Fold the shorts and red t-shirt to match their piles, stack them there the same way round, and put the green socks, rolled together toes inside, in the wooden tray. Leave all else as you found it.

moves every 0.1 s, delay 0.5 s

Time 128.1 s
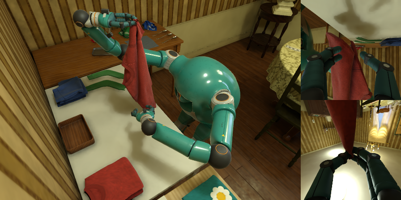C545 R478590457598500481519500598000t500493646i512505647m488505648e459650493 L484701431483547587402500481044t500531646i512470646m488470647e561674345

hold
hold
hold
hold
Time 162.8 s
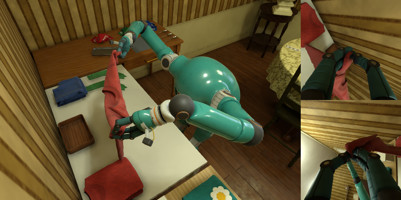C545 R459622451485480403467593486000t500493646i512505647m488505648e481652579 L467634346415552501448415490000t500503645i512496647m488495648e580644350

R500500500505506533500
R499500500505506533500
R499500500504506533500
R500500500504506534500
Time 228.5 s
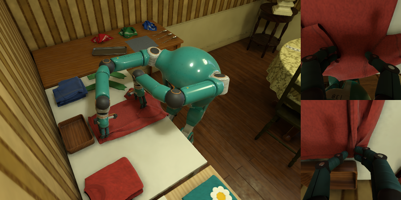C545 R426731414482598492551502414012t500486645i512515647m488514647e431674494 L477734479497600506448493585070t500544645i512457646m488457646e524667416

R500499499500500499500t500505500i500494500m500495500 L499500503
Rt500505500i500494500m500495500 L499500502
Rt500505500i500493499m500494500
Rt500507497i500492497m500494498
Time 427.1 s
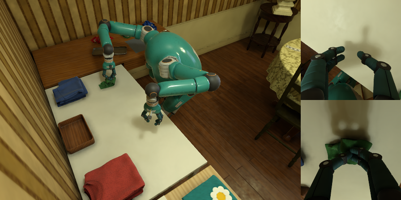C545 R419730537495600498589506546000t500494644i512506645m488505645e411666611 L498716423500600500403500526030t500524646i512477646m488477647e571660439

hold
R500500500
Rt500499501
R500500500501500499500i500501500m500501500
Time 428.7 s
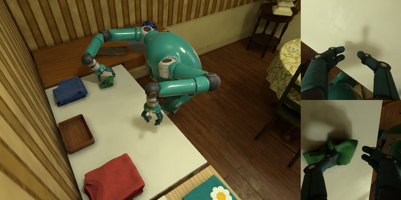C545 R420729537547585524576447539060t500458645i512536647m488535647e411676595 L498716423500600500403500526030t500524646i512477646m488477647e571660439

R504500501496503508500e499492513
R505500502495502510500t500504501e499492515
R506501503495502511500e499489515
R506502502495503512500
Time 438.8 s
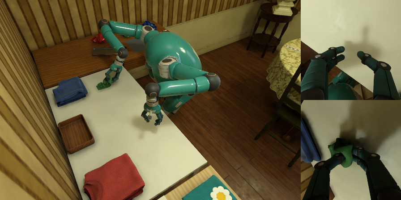C545 R420733536454587484582549529006t500481646i512505647m488505647e412661609 L498716423500600500403500526030t500524646i512477646m488477647e571660439

R494483496503504491500
R495484497502506490500
R496485497501508490500
R496485498500509490500
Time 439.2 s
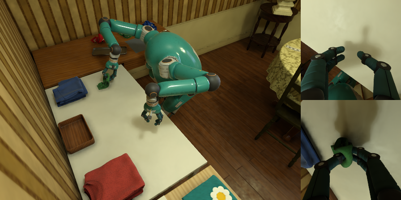C545 R418726535469595491591532525007t500482646i512505647m488506647e413658610 L498716423500600500403500526030t500524646i512477646m488477647e571660439

R496485498500509490500
R496486498501509490500
R496485497501509490500t500518493
R497484496500510490500
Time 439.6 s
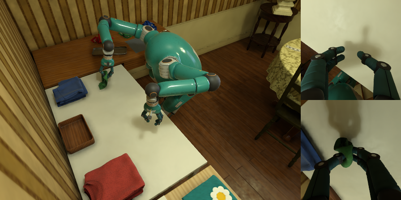C545 R416719534483598496597517518006t500482646i512505647m488506647e413656610 L498716423500600500403500526030t500524646i512477646m488477647e571660439

R497484497500510490500i500487494
R497484497501509491500e502495497
R497483497501509491500
R497485497500508491500
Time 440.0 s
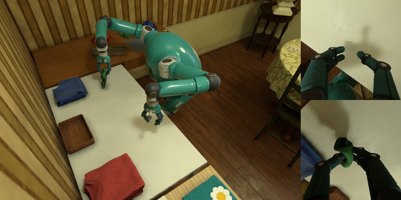C545 R415713533498600498600502505006t500482646i512505647m488506648e413656609 L498716423500600500403500526030t500524646i512477646m488477647e571660439

R498489498500506493500
R499494500500503496500
R500497500500501499500
hold
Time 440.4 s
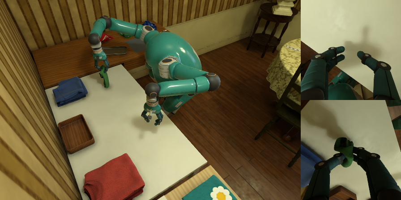C545 R414705532512599498599488491006t500482646i512505647m488506648e414655607 L498716423500600500403500526030t500524646i512477646m488477647e571660439

hold
hold
hold
hold
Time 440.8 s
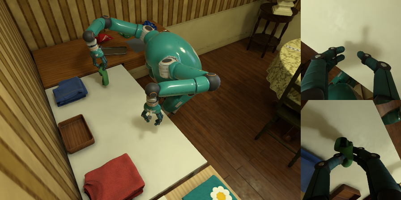C545 R414701531521598496596479484006t500483646i512505647m488506648e414655606 L498716423500600500403500526030t500524646i512477646m488477647e571660439

hold
hold
hold
hold
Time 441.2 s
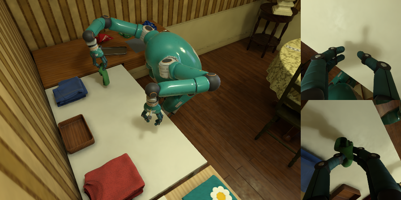C545 R414701531520598496596479484006t500483646i512505647m488506648e414655606 L498716423500600500403500526030t500524646i512477646m488477647e571660439

hold
hold
hold
hold
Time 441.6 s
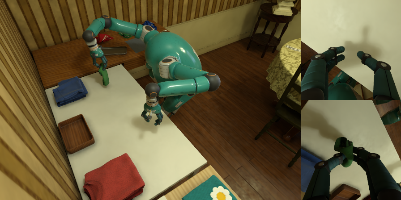C545 R414701531520598496597479484006t500483646i512505647m488506648e414655606 L498716423500600500403500526030t500524646i512477646m488477647e571660439

hold
hold
hold
hold
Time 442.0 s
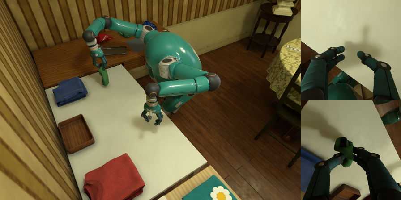C545 R414701531520598496597479484006t500483646i512505647m488506648e414655606 L498716423500600500403500526030t500524646i512477646m488477647e571660439

hold
hold
hold
hold
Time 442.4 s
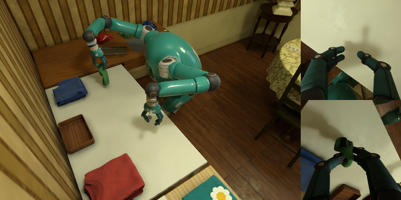C545 R414701531520598496597479484006t500483646i512505647m488506648e414655606 L498716423500600500403500526030t500524646i512477646m488477647e571660439

B501502504
B502505513
B503510525
B505515537
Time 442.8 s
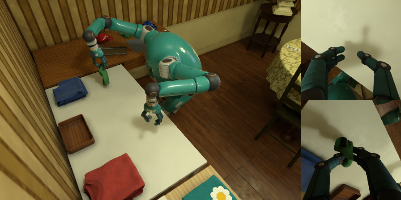C545 R414701531520598496597479484006t500483646i512505647m488506648e414655606 L498716423500600500403500526030t500524646i512477646m488477647e571660439

B506519548
B507523558
B508526566
B509528572
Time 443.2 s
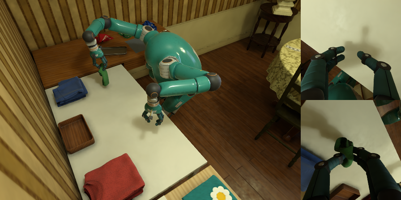C545 R414701527521598497597479486006t500483646i512505647m488506648e412655600 L501716421500600500403500523030t500524646i512477646m488477647e576660438

R500500499 B509530576
B509531577
B509530576
B509529573
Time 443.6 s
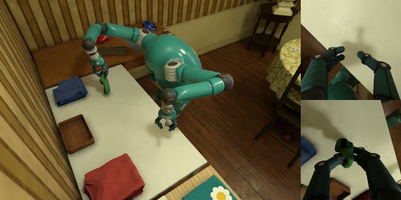C545 R421701500521598500598479501006t500483646i512505648m488506648e408655569 L523716408500600500400500508030t500524646i512477646m488477647e596660437

B508527569
B507524561
B506520552
B505516541
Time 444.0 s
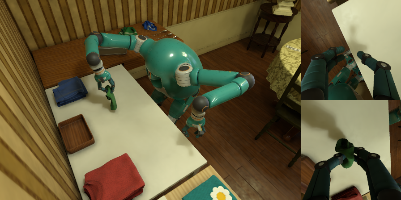C545 R439701463520598505595479523006t500483646i512505648m488506648e410655527 L559716397500600500401500485030t500524646i512477646m488477647e624660442

B504512530
B503507518
hold
hold
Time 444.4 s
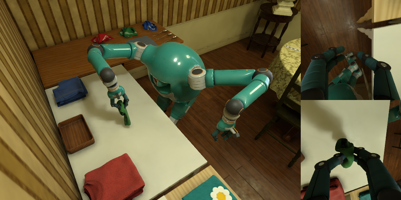C545 R461701435519598509588479542006t500483646i512505648m488506647e420655494 L593716394500600500406500466030t500524646i512477646m488477647e645660451

hold
hold
hold
hold
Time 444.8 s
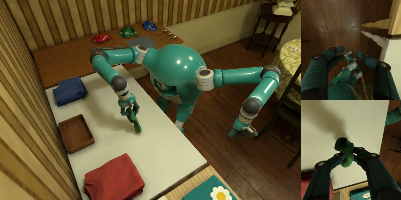C545 R472701425518598511585479549006t500483646i512505648m488506647e424655483 L606716395500600500409500458030t500524646i512477646m488477647e652660454

hold
hold
hold
hold
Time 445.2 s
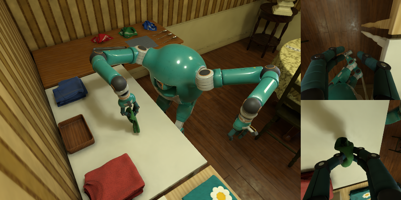C545 R471701426518598510585479549006t500483646i512505648m488506647e424655484 L605716395500600500409500459030t500524646i512477646m488477647e652660454

hold
hold
hold
hold
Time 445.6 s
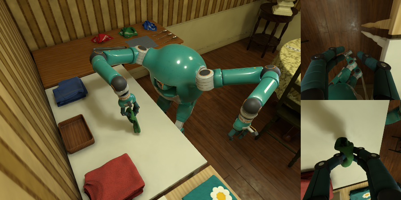C545 R471701426518598510585479549006t500483646i512505648m488506647e424655484 L605716395500600500409500458030t500524646i512477646m488477647e652660454

hold
hold
hold
hold
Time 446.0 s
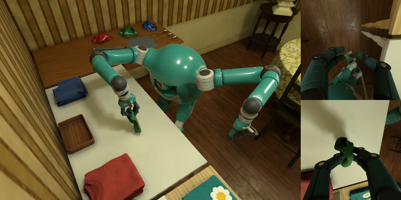C545 R471701425518598510585479549006t500483646i512505648m488506647e424655484 L605716395500600500409500458030t500524646i512477646m488477647e652660454

hold
hold
hold
hold
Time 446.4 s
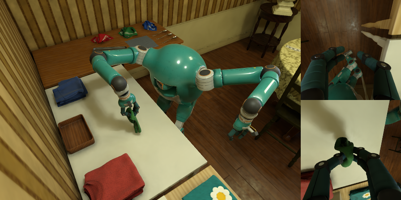C545 R471701425518598510585479549006t500483646i512505648m488506647e424655484 L605716395500600500409500458030t500524646i512477646m488477647e652660454

hold
hold
hold
hold
